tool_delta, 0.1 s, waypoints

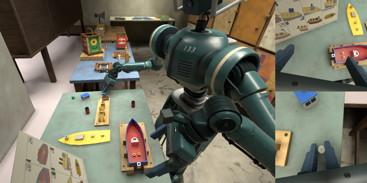R -240 616 952, -52 83 -23, -42 -1 91, 14. L 50 371 263, -61 78 11, 18 0 98, 110. Base. Camera 1441, 1 54 84, 100 -2 0

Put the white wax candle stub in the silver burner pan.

R514497479501500500486 L500500500 B501500500
